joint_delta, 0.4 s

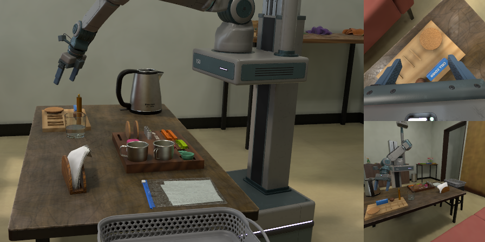R joints -1 74 -51 85 86 32 -37, 627 -364 169, 30 -33 -90, -75 -67 0, 92. Torso joints 439. Base. Camera 985 1555 512, -41 -88 -26, -91 41 4

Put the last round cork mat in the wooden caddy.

R548596536420743369344500 B500500500
